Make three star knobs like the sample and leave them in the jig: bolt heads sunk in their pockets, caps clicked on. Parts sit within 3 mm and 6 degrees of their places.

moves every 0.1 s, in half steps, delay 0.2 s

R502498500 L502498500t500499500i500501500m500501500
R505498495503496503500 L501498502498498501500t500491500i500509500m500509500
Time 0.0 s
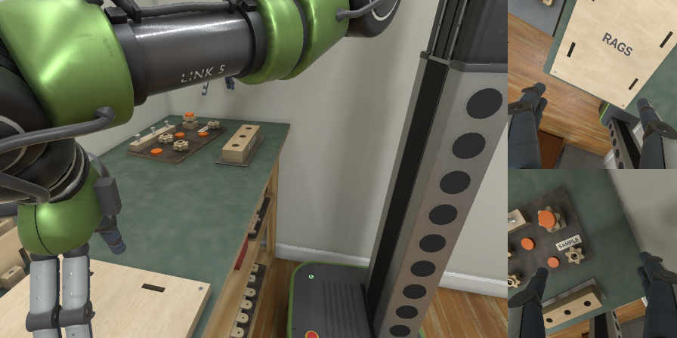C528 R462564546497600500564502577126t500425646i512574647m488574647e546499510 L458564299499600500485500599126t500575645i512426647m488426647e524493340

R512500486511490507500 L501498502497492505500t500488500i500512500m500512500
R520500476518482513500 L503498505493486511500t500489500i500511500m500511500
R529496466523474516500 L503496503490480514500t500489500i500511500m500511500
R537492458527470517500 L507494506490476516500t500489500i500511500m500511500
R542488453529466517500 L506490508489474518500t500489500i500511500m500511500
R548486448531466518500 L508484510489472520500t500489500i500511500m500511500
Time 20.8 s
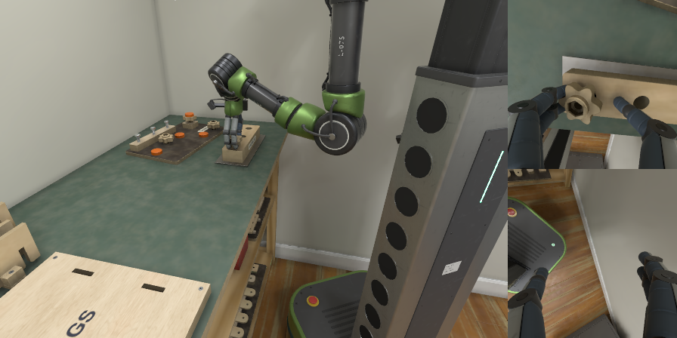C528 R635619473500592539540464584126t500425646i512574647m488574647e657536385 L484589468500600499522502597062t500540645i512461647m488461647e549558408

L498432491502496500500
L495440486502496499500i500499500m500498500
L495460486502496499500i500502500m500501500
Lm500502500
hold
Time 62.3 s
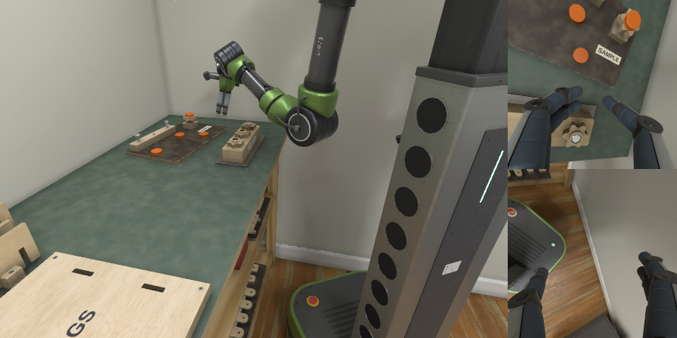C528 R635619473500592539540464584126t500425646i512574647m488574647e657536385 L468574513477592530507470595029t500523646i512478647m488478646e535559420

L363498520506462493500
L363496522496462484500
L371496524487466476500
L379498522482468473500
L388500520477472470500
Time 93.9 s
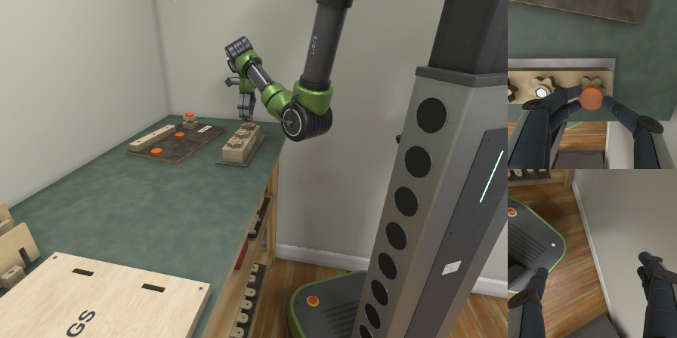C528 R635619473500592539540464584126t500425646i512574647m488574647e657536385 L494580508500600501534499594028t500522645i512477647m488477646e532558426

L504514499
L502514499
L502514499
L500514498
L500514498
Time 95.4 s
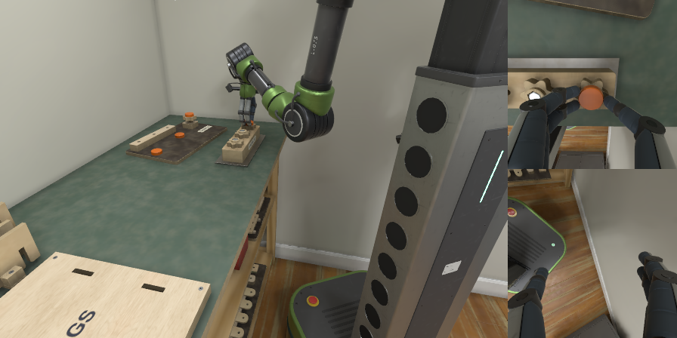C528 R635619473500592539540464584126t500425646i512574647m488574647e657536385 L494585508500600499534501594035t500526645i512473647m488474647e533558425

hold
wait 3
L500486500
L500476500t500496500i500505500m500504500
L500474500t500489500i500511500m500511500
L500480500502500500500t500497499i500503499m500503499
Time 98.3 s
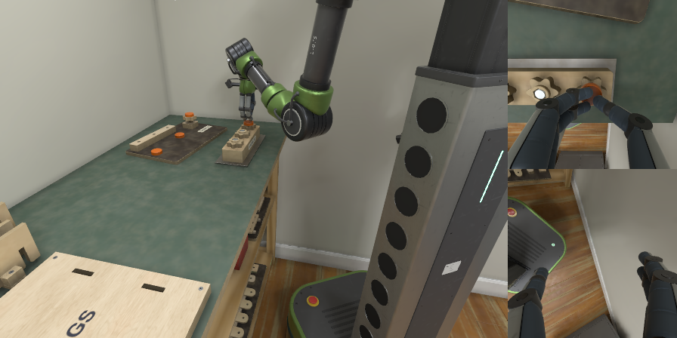C528 R635619473500592539540464584126t500425646i512574647m488574647e657536385 L494582509499600499534501594000t500509643i512493645m488492645e532558426

L500516498
L502518499i500496501m500497501
L500520498t500504502
L500520498t500505502i500495502m500496502
L500520498i500495502m500496502
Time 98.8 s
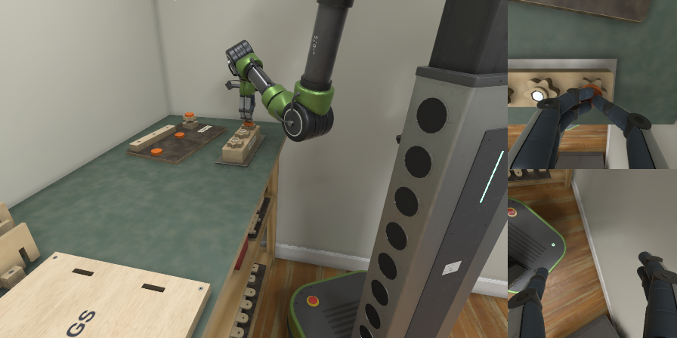C528 R635619473500592539540464584126t500425646i512574647m488574647e657536385 L494583509499600500534500594000t500509644i512492646m488492645e533558425

Lt500507503
Li500494502m500495502
Lt500508504m500495503
Lt500509504i500493503m500494503
L500518498i500493503
L500508498t500510504i500493503
L499494498t500515504i500488503m500489504
L494472499504498501500t500526503i500478502m500478503
L484452500509496504500t500535499i500469499m500468500
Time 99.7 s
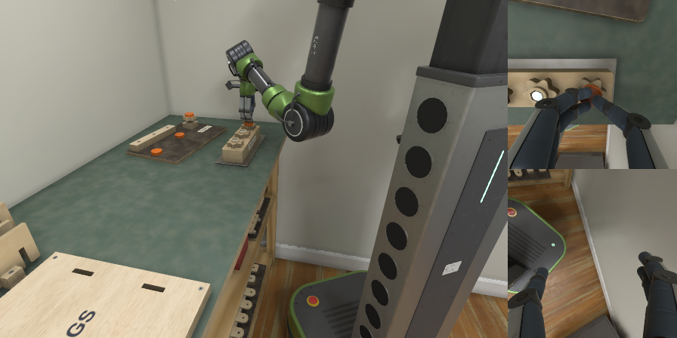C528 R635619473500592539540464584126t500425646i512574647m488574647e657536385 L494583509499600500534500594002t500510645i512490646m488490646e533558425

L457446500520494511500t500521498i500482498m500477498
L428452499529492517500t500505498i500494499m500492498
L404470497536488521500t500494500i500503500m500503499
L389484500537486524500t500493500i500504500m500506500
L376494501533482525500i500503500m500504500
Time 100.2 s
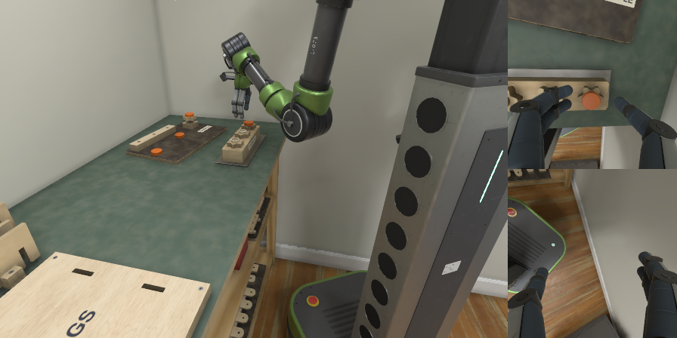C528 R635619473500592539540464584126t500425646i512574647m488574647e657536385 L487575509494599510531492595058t500539646i512464647m488463647e532558425

L370498503527480523500
L363500504519480517500t500499500
L363502506510480511500
L360508507498478500500
L362514507488478491500
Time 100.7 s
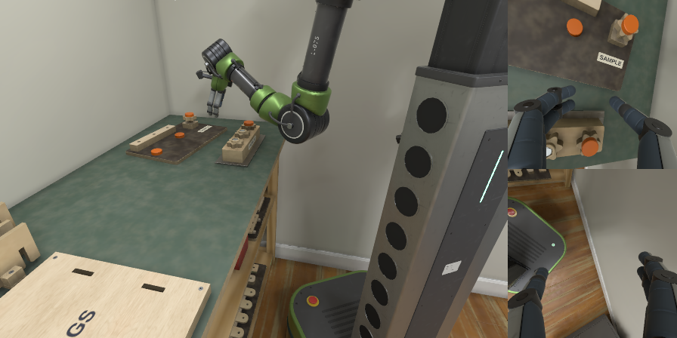C528 R635619473500592539540464584126t500425646i512574647m488574647e657536385 L459574510477593528520477595048t500533646i512468647m488468647e528557425

L366526508480480481500
L377536507473482475500
L393552507472484471500
L414566506471486468500
L443572505474488471500
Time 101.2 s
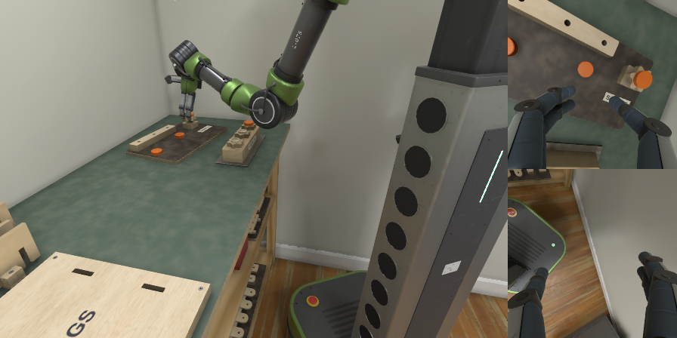C528 R635619473500592539540464584126t500425646i512574647m488574647e657536385 L436579511484598515507486599048t500533646i512468647m488468647e512552435

L467570500480492479500
L486552499487496486500
hold
hold
hold
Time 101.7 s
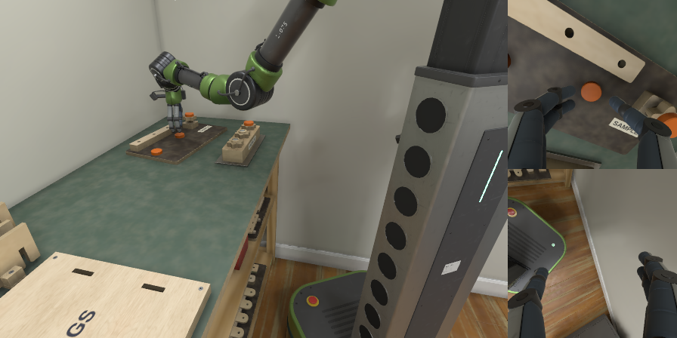C528 R635619473500592539540464584126t500425646i512574647m488574647e657536385 L426593512501600500499500600048t500533646i512468647m488468647e496542445

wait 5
L504496499
hold
hold
hold
L502510499501500502500t500499500
L504522499t500495499i500504499m500504499
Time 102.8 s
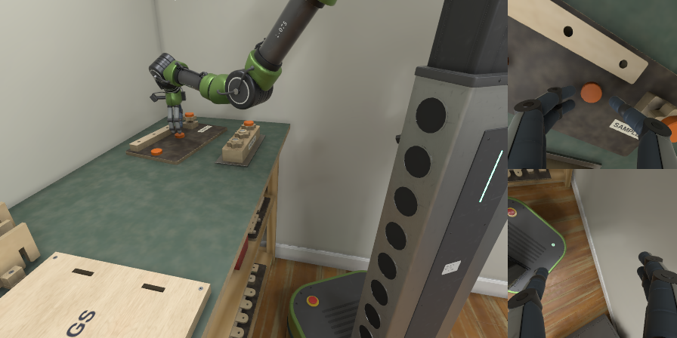C528 R635619473500592539540464584126t500425646i512574647m488574647e657536385 L426593512501600499499501600048t500533646i512468647m488468647e496542445

L504532499t500498500i500502500m500503500
L504532499t500495499i500505499m500505499
L502522499t500501500i500500501m500501500
L502512499t500501500
Li500499500m500499500
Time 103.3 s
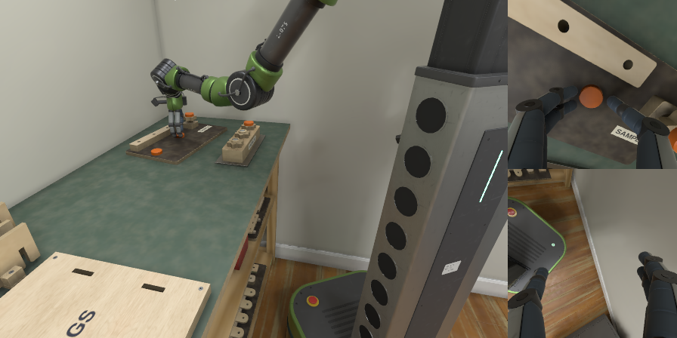C528 R635619473500592539540464584126t500425646i512574647m488574647e657536385 L426598512500600500499500600041t500529645i512471646m488471646e497542444

Lt500496500i500505499m500504500
Lt500489500i500512499m500511500
Lt500497500i500503500m500502500
Lt500492498i500507499m500506499
Lt500488496i500509497m500509497
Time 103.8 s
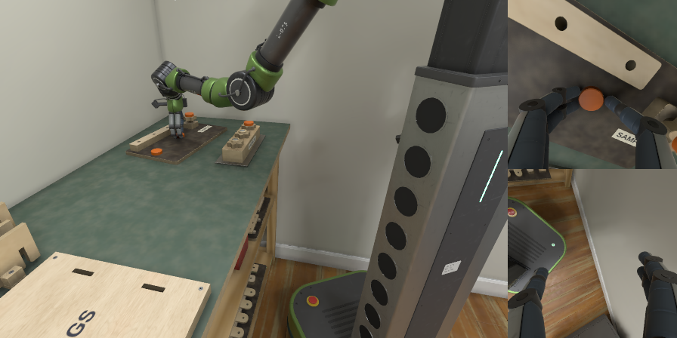C528 R635619473500592539540464584126t500425646i512574647m488574647e657536385 L426599512500600500499500600032t500525645i512476646m488476647e497543444

Lt500487496i500511497m500510497
Lt500488496i500511497m500511497
hold
hold
L503468497505500505500
L508438494512502511500
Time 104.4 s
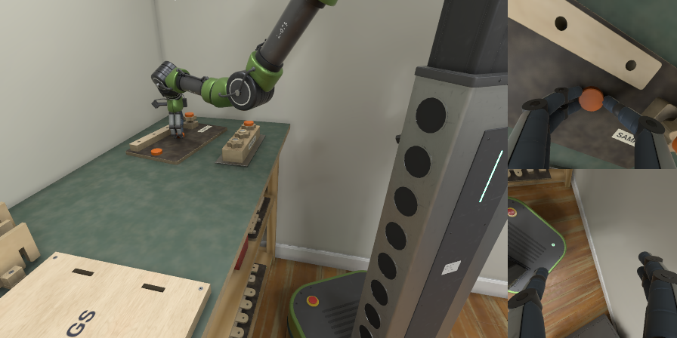C528 R635619473500592539540464584126t500425646i512574647m488574647e657536385 L426599512500600500499500600029t500523644i512477646m488477646e497543444

L518410484520502521500
L533398473525504531500
L557400454528506536500
L579408439530508538500
L597426425529508534500
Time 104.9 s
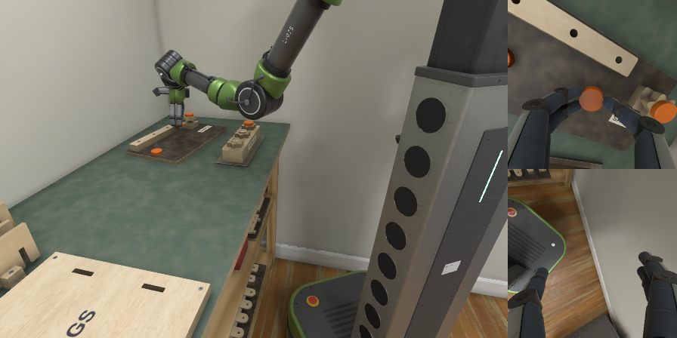C528 R635619473500592539540464584126t500425646i512574647m488574647e657536385 L429586510488599510501490599029t500523644i512477646m488477646e503547440

L610444414523508530500
L617462407516508520500
L620476406505510512500
L620486406496510499500
L617494407486510488500
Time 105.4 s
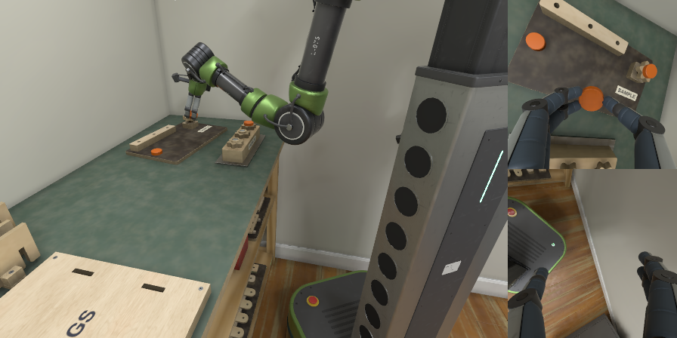C528 R635619473500592539540464584126t500425646i512574647m488574647e657536385 L447574495470591527510475596029t500523644i512477646m488477646e528558422

L615496409479508478500
L612500412470508470500
L607506415465508465500
L597516423464508462500
L577532437469506468500
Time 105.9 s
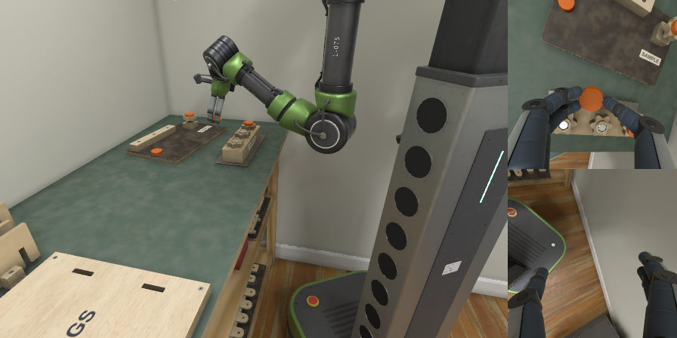C528 R635619473500592539540464584126t500425646i512574647m488574647e657536385 L470572478480596519514484598029t500523644i512477646m488477646e545559411

L557546454474504473500
L533540473
hold
L507510496497500495500
L502504499499500498500
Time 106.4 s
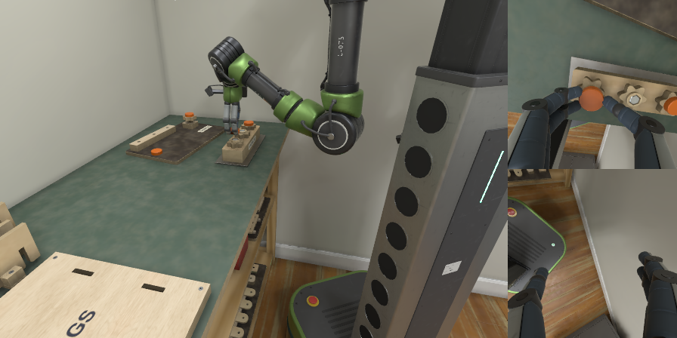C528 R635619473500592539540464584126t500425646i512574647m488574647e657536385 L483579467499600501516499599029t500523644i512477646m488477646e549558409

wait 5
L500500500
hold
hold
L500502500
L500506500498500501500
L502512500495500503500
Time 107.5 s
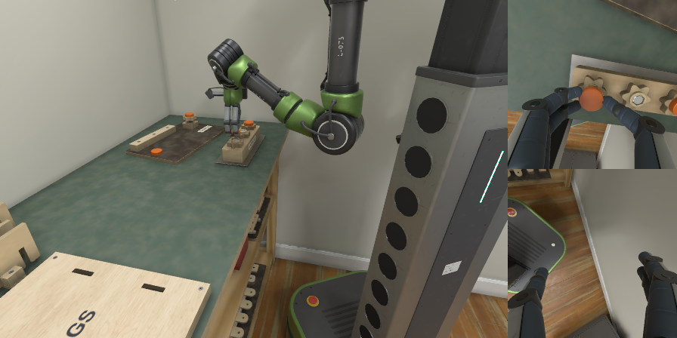C528 R635619473500592539540464584126t500425646i512574647m488574647e657536385 L483580467500600501516499599029t500523644i512477646m488477646e549558409

L502514500
L501516502
L501514502498500501500
L500514500
L500514498
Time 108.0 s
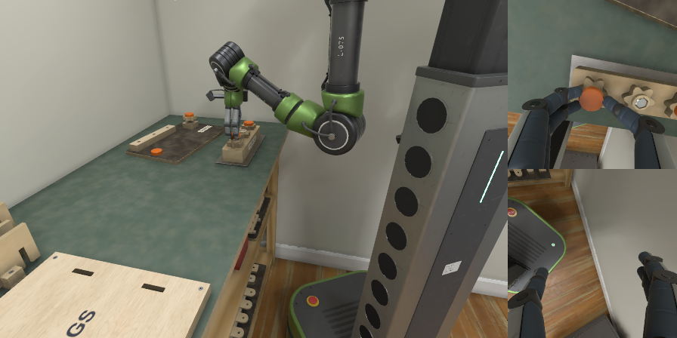C528 R635619473500592539540464584126t500425646i512574647m488574647e657536385 L484582467498600498516502599029t500523644i512477646m488477646e549558408

L500514498
L500514500
hold
Lt500493498i500507498m500507498
Lt500499500i500501500m500501500
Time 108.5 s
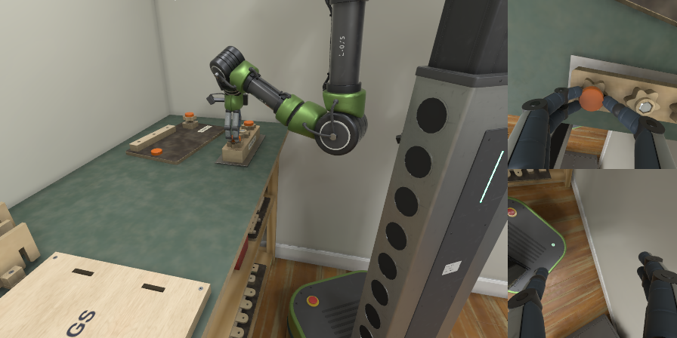C528 R635619473500592539540464584126t500425646i512574647m488574647e657536385 L483585467498600498516503599029t500523644i512477646m488477646e550558408

Lt500501500i500499500m500499500
Lt500502500i500497500m500497500
Lt500503500i500496500m500496500
Lt500503500
Li500497500
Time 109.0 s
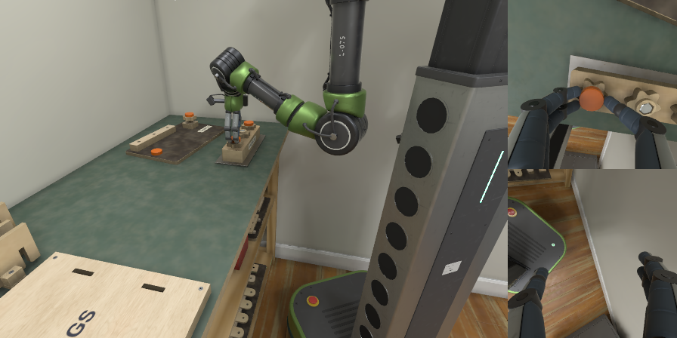C528 R635619473500592539540464584126t500425646i512574647m488574647e657536385 L483585467498600498516503599033t500525645i512475646m488475646e550558407

Lt500502500i500498500m500498500
Lt500502500i500498500
hold
hold
Lt500501501
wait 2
L502488499
L502478499t500496500i500504500m500504500
L500474500502500499500t500489500i500511500m500511500
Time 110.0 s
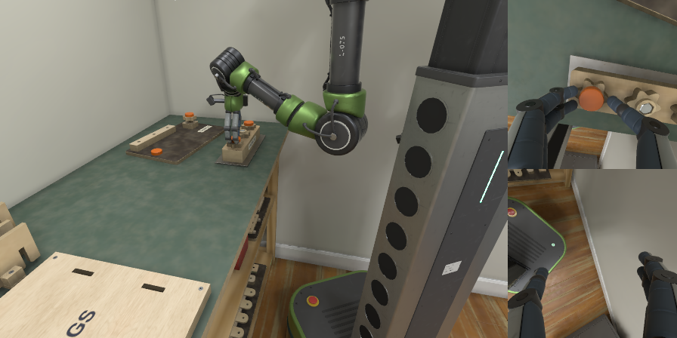C528 R635619473500592539540464584126t500425646i512574647m488574647e657536385 L483585467498600498516503599042t500530646i512471646m488471646e550558407

L500480500505500497500t500496499i500502500m500502500
L500488500t500497500i500502500m500502500
L500494500503500497500t500499500i500501500m500501500
Lt500494499i500505499m500505499
Lt500497500i500503500m500503500
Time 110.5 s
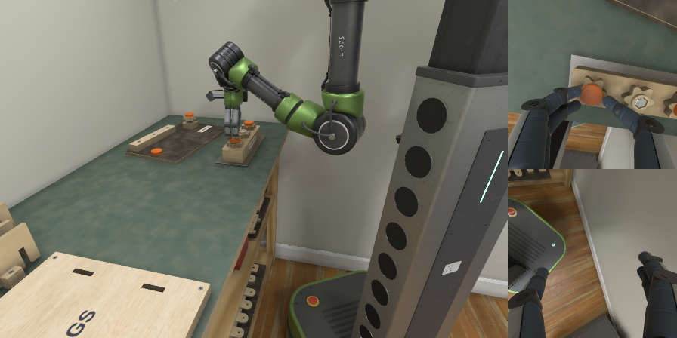C528 R635619473500592539540464584126t500425646i512574647m488574647e657536385 L484582467499600500516501599031t500524645i512476646m488476646e549558408

Lt500490500i500510500m500510500
Lt500499500i500501500m500501500
Lt500494498i500504499m500504499
Lt500495500i500505500m500505500
Lt500496501i500504501m500504501
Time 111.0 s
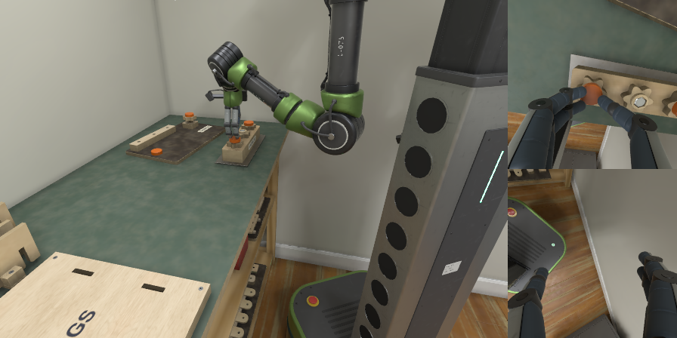C528 R635619473500592539540464584126t500425646i512574647m488574647e657536385 L483582467500600500516500599016t500517645i512483646m488483646e549558409

Lt500498501i500503501m500503501
Li500501500
Lt500495498i500505498m500504498
L502502500t500499500i500503500m500503500
L502504500t500497499i500503499m500503499
L502510500t500494498i500504499m500505499
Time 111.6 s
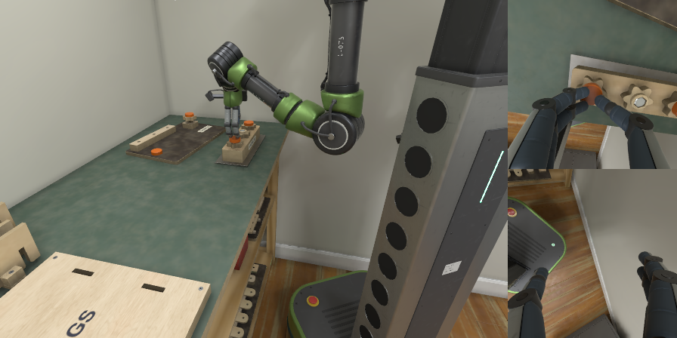C528 R635619473500592539540464584126t500425646i512574647m488574647e657536385 L483582467500600500516500599005t500511645i512488646m488488646e549558409

L500512498t500501500i500500501m500500501
L500514498t500503501i500499501m500499501
L500514498
L500520500m500497501
L500522500i500497501m500496501
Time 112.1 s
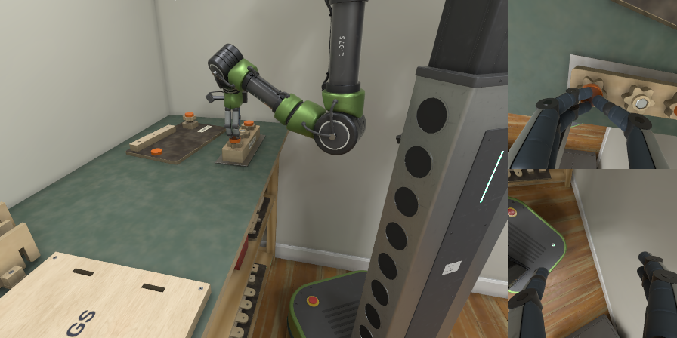C528 R635619473500592539540464584126t500425646i512574647m488574647e657536385 L484583467500600500516500599000t500509644i512492646m488492646e549558408

L500522500t500503502i500496502
Lt500504502i500496502m500495502
R498500501 Lt500505503
Lt500506503i500496503m500495503
Li500495503m500494503
Lt500507503
Lt500507504i500494503m500493503
L500508500t500508504
L498492500t500513504i500489503m500488504
L494470499501500502500t500525502i500478502m500477502
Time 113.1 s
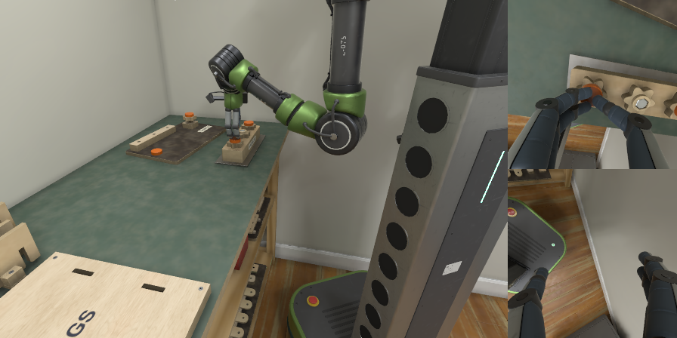C528 R635619473500592539540464584126t500425646i512574647m488574647e657536385 L484583467499600501516499599000t500509644i512491646m488491646e549558408

L484450500506498508500t500535500i500468500m500467500
L456444502516494518500t500522498i500481498m500479498
L429454503522492526500t500505498i500494498m500494498
L404472505527488533500t500495499i500503499m500504499
L389486506526486535500t500493500
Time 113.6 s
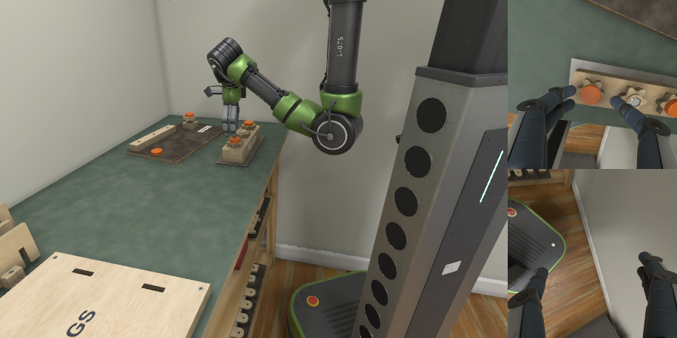C528 R635619473500592539540464584126t500425646i512574647m488574647e657536385 L481578467496600503515497599057t500539646i512465647m488464648e548559409

L377494507524484535500t500496500
L370498509520482529500m500502500
L364500510513480522500
L361502511507480512500
L359508511500478498500
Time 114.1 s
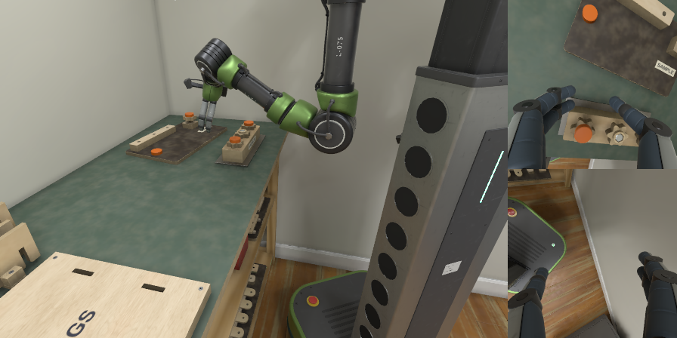C528 R635619473500592539540464584126t500425646i512574647m488574647e657536385 L457574469473594519507482598048t500533645i512468646m488468647e543559413

L359514513493480486500
L365524512488480474500
L375536513483482467500
L392552511480484462500
L413566510480486462500
